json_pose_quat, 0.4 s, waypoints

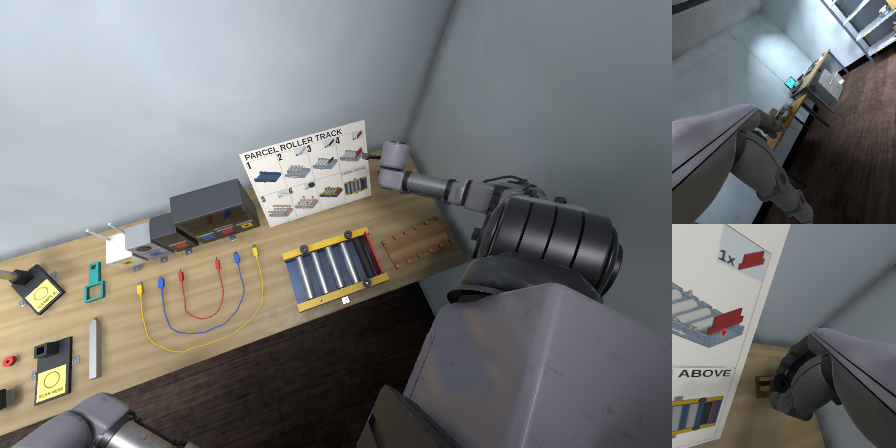R 314 -623 131, 0 0 -100, 26 -97 0, 22, tips 15 28 124, 22 65 125, 5 64 125, -12 43 56, -28 40 51. L 436 493 296, -26 37 -89, 11 -91 -41, 96, tips 15 12 123, 26 -105 124, 5 -106 125, -16 -106 122, -40 -102 103. Base. Head -60 68. Camera 189 -50 924, 19 -33 -93, -87 -50 0
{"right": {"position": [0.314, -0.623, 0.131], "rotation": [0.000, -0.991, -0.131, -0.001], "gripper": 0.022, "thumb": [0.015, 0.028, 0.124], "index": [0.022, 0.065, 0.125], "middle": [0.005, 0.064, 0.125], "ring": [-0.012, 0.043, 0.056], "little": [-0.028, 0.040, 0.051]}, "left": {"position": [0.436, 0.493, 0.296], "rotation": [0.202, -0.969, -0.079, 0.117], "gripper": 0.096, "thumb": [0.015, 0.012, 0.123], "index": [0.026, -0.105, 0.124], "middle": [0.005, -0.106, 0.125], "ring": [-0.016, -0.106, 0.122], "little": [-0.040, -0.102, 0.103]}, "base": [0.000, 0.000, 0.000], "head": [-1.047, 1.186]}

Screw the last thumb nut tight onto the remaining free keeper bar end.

{"right": {"position": [0.313, -0.621, 0.130], "gripper": 0.008, "thumb": [0.016, 0.040, 0.121], "index": [0.021, 0.058, 0.123], "middle": [0.005, 0.058, 0.123], "ring": [-0.012, 0.042, 0.056], "little": [-0.027, 0.039, 0.052]}, "left": {"position": [0.436, 0.495, 0.297], "rotation": [0.202, -0.969, -0.080, 0.115]}, "base": [-0.026, 0.074, 0.037]}
